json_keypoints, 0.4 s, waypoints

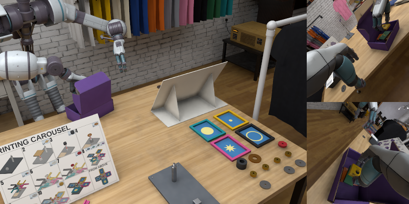R 642 -57 116, 12 -3 -99, 24 97 0, 44, tips 22 24 153, 30 88 155, 6 90 154. L 600 278 167, 13 0 -99, -82 57 -10, 85, tips 22 -6 154, 30 -111 154, 6 -111 154. Base. Camera 1876 -805 907, -58 62 -52, 75 66 -4
{"right": {"points": [627.5, -53.3, 234.6, 634.8, -88.4, 115.7, 649.9, -26.3, 115.5], "thumb": [21.8, 24.4, 153.0], "index": [29.8, 87.8, 154.6], "middle": [5.7, 89.6, 154.2]}, "left": {"points": [584.9, 277.8, 286.1, 557.3, 308.0, 161.7, 643.1, 248.7, 172.4], "thumb": [21.6, -5.6, 153.6], "index": [30.2, -110.8, 154.2], "middle": [5.6, -110.9, 154.5]}, "base": [0.0, 0.0, 0.000]}

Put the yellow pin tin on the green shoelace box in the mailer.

{"right": {"points": [641.3, -49.7, 187.7, 650.7, -77.4, 68.7, 662.0, -29.3, 68.7], "thumb": [22.3, 33.6, 151.6], "index": [29.6, 81.7, 153.5], "middle": [5.8, 86.1, 153.2]}, "left": {"points": [584.2, 277.3, 285.7, 556.6, 307.5, 161.3, 642.5, 248.0, 172.1], "thumb": [21.8, -5.6, 153.7], "index": [30.2, -111.0, 154.2], "middle": [5.7, -110.2, 154.5]}}
